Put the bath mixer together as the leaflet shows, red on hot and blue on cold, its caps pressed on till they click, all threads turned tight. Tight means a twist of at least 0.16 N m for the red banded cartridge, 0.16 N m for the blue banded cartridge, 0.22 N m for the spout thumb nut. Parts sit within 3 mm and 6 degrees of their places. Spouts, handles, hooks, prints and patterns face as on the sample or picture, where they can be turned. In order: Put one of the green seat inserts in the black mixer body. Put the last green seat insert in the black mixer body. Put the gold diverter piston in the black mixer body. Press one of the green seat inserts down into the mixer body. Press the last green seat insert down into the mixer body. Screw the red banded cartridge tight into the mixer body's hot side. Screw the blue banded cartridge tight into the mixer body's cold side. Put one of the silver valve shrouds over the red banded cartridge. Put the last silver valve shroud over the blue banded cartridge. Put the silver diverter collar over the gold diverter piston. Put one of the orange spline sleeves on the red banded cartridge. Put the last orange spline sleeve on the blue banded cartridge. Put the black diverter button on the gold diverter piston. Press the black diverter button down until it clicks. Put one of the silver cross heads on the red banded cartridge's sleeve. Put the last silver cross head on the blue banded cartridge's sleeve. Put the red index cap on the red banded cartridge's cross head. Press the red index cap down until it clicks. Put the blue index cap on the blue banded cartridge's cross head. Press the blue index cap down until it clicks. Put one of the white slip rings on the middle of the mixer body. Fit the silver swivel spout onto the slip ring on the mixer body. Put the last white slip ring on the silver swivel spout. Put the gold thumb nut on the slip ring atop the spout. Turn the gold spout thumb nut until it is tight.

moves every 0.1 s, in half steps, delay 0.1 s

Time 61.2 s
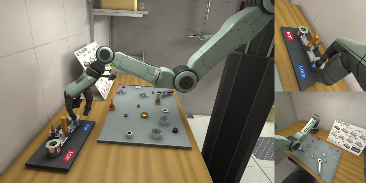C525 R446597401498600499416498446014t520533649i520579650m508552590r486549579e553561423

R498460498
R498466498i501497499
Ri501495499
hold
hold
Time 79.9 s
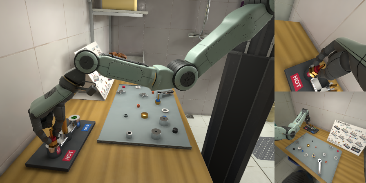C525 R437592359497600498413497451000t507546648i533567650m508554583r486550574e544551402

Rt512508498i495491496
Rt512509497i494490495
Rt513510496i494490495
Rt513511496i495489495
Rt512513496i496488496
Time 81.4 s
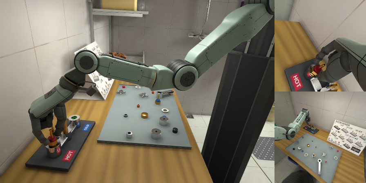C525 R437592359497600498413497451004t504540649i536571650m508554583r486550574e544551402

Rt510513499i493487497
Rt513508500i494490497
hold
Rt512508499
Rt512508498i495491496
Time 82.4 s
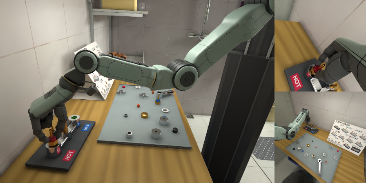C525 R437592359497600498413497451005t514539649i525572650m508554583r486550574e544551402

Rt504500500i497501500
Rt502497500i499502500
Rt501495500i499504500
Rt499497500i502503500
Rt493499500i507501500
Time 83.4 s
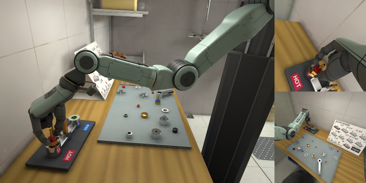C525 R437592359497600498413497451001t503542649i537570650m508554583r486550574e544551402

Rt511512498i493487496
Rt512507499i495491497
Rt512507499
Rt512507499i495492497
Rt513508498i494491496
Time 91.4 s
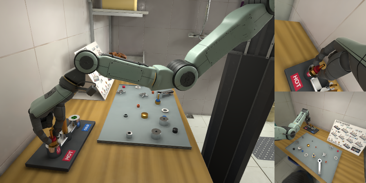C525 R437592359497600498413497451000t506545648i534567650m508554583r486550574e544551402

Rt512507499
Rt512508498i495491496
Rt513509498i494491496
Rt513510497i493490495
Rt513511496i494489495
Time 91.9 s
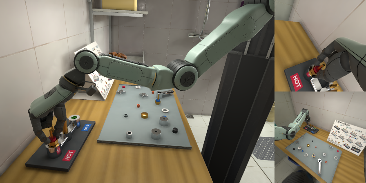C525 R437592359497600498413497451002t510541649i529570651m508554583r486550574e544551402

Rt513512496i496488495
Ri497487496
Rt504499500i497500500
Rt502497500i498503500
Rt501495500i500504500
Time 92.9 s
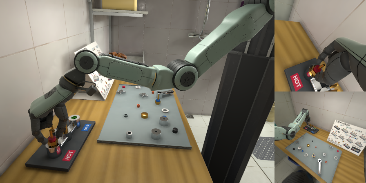C525 R437592359497600498413497451010t509535649i531575651m508554583r486550574e544551402

Rt500510499i501491498
Rt508512499i494488497
Rt511513498i493487496
Rt512507499i495491497
hold
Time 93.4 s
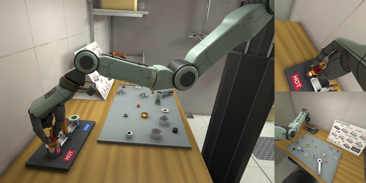C525 R437592359497600498413497451000t506545649i533567650m508554583r486550574e544551402

Rt512507498i495491496
Rt513508498i495491496
Rt513509497i494491495
Rt514510497i494490496
Ri494489495
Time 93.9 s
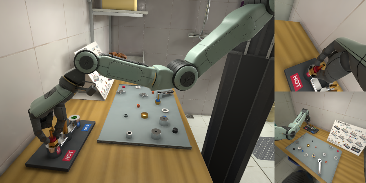C525 R437592359497600498413497451002t510541649i530570650m508554583r486550574e544551402

Rt512513496i496488496
Rt510514496i498487496
Rt504512496i500489496
Rt502503498i500497498
Rt501496500i500504500
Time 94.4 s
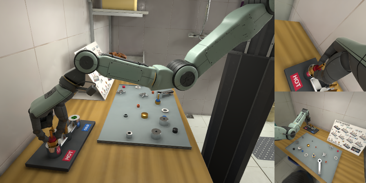C525 R437592359497600498413497451007t519538649i521573650m508554583r486550574e544551403

Rt501495500i500505500
hold
Ri500502500
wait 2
Rm500500502r500500501
Rt500501500i499501500m499500503r500498505
hold
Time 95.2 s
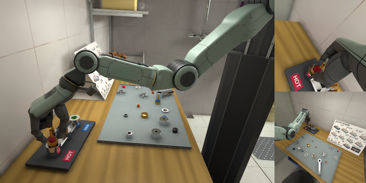C525 R437592359497600498413497451014t519533649i521578650m508554584r486550575e544551402

Rm500500503
R500502500m500500502
R500504498m500500502
Rm500499502
hold
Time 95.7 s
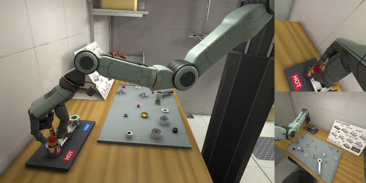C525 R437593359497600498413497451014t519534649i521579650m508554588r486548579e544551402

hold
Ri500498500
Ri500495500
hold
Ri500495500
Rt500502500i500498500
Rt501507498i501494498m500500499r500500499
Rm500500496r500500497
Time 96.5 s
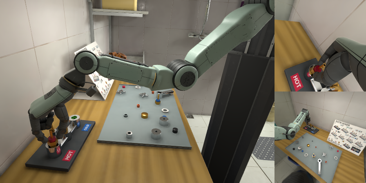C525 R437593359497600498413497451011t519534649i521575651m508553589r486548579e544550402

Rt501508498i501494498r500500496
Ri501493498m500500496
Rt501507499i501492498m500500496r500500497
Rt501508499i501491498m500500496r500501497
Rt501509498m500500496r500501497
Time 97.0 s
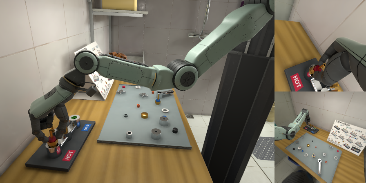C525 R437593359497600498413497451008t519536648i521573650m508553583r486548574e544550402

Rt501510497i502490497m500500496r500501497
Rt501512497i502488496r500501497
Rt501512497m500500497r500501497
hold
Rm500501497r500501498
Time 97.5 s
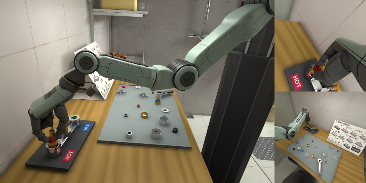C525 R437593359497600498413497451007t519537648i521573650m508553579r486550570e544550402

hold
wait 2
Rt501510497i501490497m500500501r500500501
Rt500498500i500502500m500500503r500499502
Rt499495500i501505500r500499503
Rt494497500i505503500m500500503r500499503
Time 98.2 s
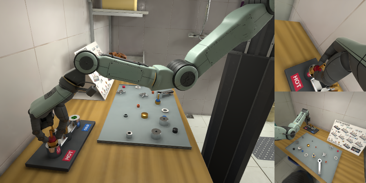C525 R437593359497600498413497451009t519536648i521574650m508554578r486551570e544550402

R500502500t489501500i511499500m500500503r500500503
Rt486506500i514494500
Rt488508500i511492500m500500502r500500502
Rt496509500i504492499m500500502
Rt505511500i496489498
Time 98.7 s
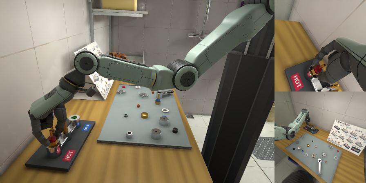C525 R437593359497600498413497451003t503540648i537570650m508554581r486550573e544551402

Rt511513498i493487496r500500501
Rt513508499i494490497m500500501
Rr500500501
Rt512507499i495492497
Rt512508498i494492496
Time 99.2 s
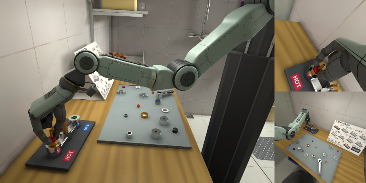C525 R437593359497600498413497451000t507543648i533566650m508554583r486550575e544551402

Rt513509497i493491495m500500501r500500501
Rt514510496i494491495
Rt514511496i495489495
Rt513513496i496488496
Rt512514496
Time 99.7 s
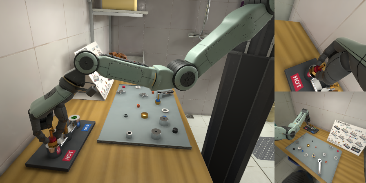C525 R437593359497600498413497451005t513538648i526571650m508554584r486550576e544551402

Rt505499500i497501500
Rt503497500i499503500
Rt501495500i499505500
Rt498497500i502503500
Rt491499500i508501500
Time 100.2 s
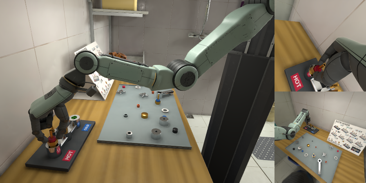C525 R437593359497600498413497451012t520534648i521576650m508554584r486550576e544551402

Rt486505500i514496500
Rt485508500i514492500
Rt492509499i508491499
Rt501511499i499490498
Rt509513498i494487496
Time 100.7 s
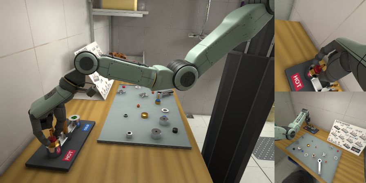C525 R437593359497600498413497451001t503541648i537569650m508554584r486550576e544551402

Rt512513499i493487496
Rt512507499i495491497
Rt512507499i495492497
Rt512507498i494492496
Rt513509498i494492496
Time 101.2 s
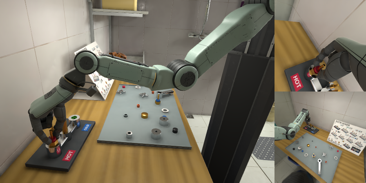C525 R437593359497600498413497451000t507543648i533566650m508554584r486550576e544551402

Rt514510497i494491495
Rt514511496i494490495
Rt514512496i495489496
hold
Rt509514496i499487496
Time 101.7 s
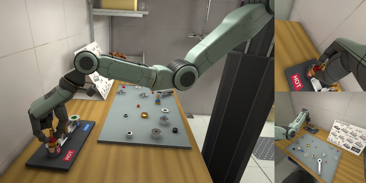C525 R437593359497600498413497451006t517538649i523572650m508554584r486550576e544551402

Rt503498500i498502500
Rt502495500i499505500
Rt500495500
Rt494498500i506502500
Rt487503500i512497500
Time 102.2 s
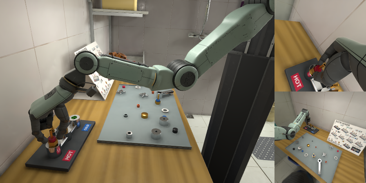C525 R437593359497600498413497451013t520533649i521577650m508554584r486550576e544551402

Rt484507499i515493499
Rt488509499i510492499
Rt497510500i502491499
Rt506512500i495489498
Rt511513498i493487496
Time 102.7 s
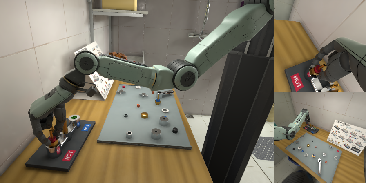C525 R437593359497600498413497451000t504543648i536567649m508554584r486550576e544551402

Rt513508499i495491497
hold
Rt513507499i495492497
Rt513508498i494491496
Rt513509497i493491495
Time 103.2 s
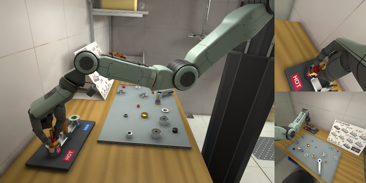C525 R437593359497600498413497451000t508542649i532568650m508554584r486550576e544551402

Rt514510496i494490495
Rt514512496i495489495
Ri496488496
Rt510514496
Rt504499500i498501500
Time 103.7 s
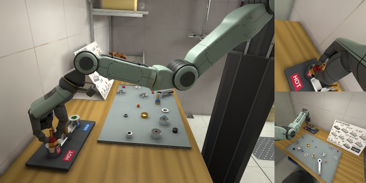C525 R437593359497600498413497451006t517538649i522572650m508554584r486550576e544551402

Rt502496500i499504500
Rt502495499i500505499
Rt497497499i503503499
Rt490501500i510499500
Rt484506500i514495500
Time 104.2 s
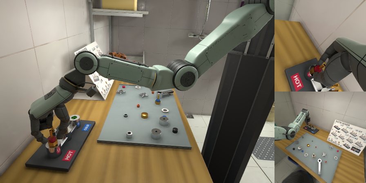C525 R437593359497600498413497451013t518533648i523577649m508554584r486550576e544551402

Rt485509500i513492500
Rt494509500i506491500
Rt504511499i498489498
Rt510512498i493487496
Rt513508500
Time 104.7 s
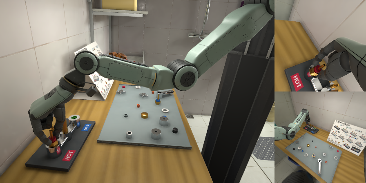C525 R437593359497600498413497451000t505544648i535565649m508554584r486550576e544551402

Rt512507499i495492497
Ri495492497
Rt512508498i494492496
Rt513509497
Rt513510496i494490495
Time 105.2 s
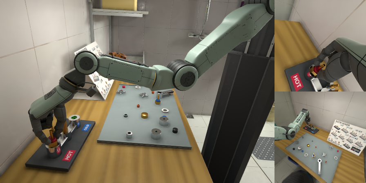C525 R437593359497600498413497451001t509541649i531569650m508554584r486550576e544551402

Rt513511496i494489495
Rt512512496
Rt511514496i498488496
Rt505500500i498501500
Rt503497500i498503500
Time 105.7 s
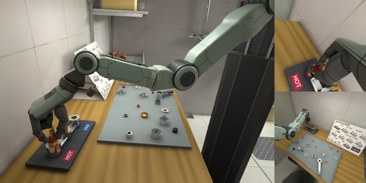C525 R437593359497600498413497451007t519537649i522572650m508554584r486550576e544551402

Rt502495500i499505500
Rt499496500i501503500
Rt492499500i507501500
Rt486504500i513496500
Rt484508500i514493500
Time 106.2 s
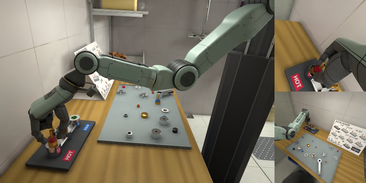C525 R437593359497600498413497451013t516533649i525577650m508554584r486550576e544551402

Rt490509499i509492499
Rt499510499i501490498
Rt508512499i495488497
Rt511513498i493487496
Rt512508500i495492498
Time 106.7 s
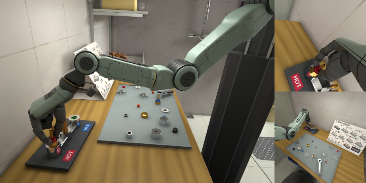C525 R437593359497600498413497451000t506544648i535565649m508554584r486550576e544551402

Rt512507499i495492497
Ri494492496
Rt513508497
Rt513509496i494491495
Rt514511496i494490495
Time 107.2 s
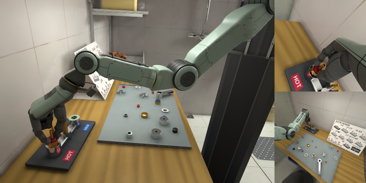C525 R437593359497600498413497451001t509541649i531568650m508554584r486550576e544551402

Ri494489495
Rt514513496i496489496
hold
Rt509498500i498503500
Rt509495500i498506500
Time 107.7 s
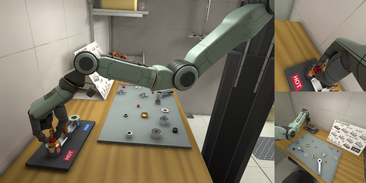C525 R437593358497600498413497450006t512538648i522571650m508554584r486550576e544551402

Rt507495500
Rt497497500i504503500
Rt489502500i511498500
Rt484507500i515494500
Rt486509500i512492500
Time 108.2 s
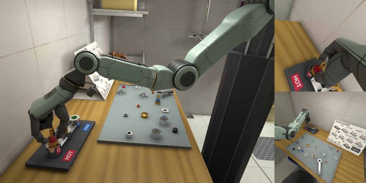C525 R437593359497600498413497451012t512534648i529576650m508554584r486550576e544551402

Rt495509500i504491499
Rt505511500i497489498
Rt511513499i493487497
Rt512508500i494491498
Rt512507499i495492497
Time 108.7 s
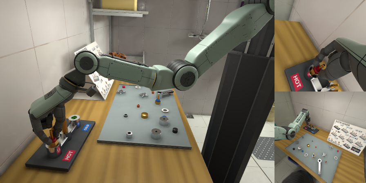C525 R437593359497600498413497451000t505544648i534565650m508554584r486550576e544551402

Ri495492496
Rt514508498i495492496
Rt515508498i494492496
Rt516509497i494492496
Rt517509497i494491496
Rt518510497
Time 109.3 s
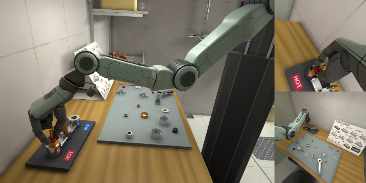C525 R437593358497600498413497450000t506542647i528569650m508554584r486550576e544551402

Rt518511497
Rt512496501i497503500
Rt512493501i498505500
Rt511493501i498506500
Rt501496500i502503500
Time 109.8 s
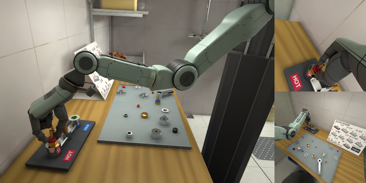C525 R437593359497600498413497450009t516536648i521574650m508554584r486550576e544550403

Rt491500500i508500500
Rt485505500i514496500
Rt485508500i514492500
Rt492509500i508492499
Rt501510500i499490498
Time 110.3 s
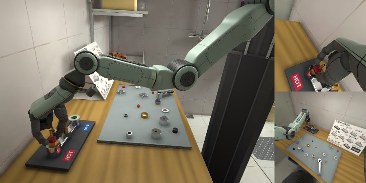C525 R437593359497600498413497451007t506537648i535573650m508554584r486550576e544551402

Rt509513499i494487497
Rt511513498i493487496
Rt512508499i495492497
Rt512507499i495492497
Ri494492496
Rt514508498i494493496
